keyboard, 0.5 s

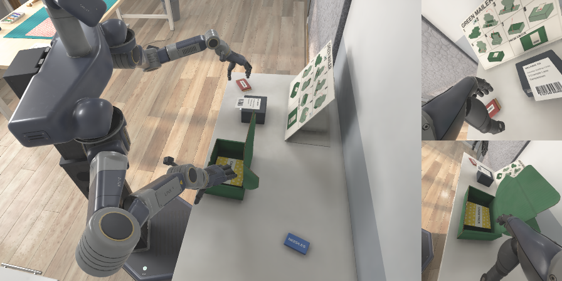R -66 844 542, 0 100 0, 68 -1 73, 96, tips 15 -30 113, 21 123 113, 4 124 114, -12 124 110, -29 120 90. L 66 844 1173, 0 100 -1, -99 0 -15, 74, tips 15 -3 125, 21 -91 126, 4 -92 125, -12 -92 121, -28 -93 108. Base. Camera 973, -6 74 67, 100 8 0

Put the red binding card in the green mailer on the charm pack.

R> d45 f6 s86 e27 L> d29 f57 w83 q9
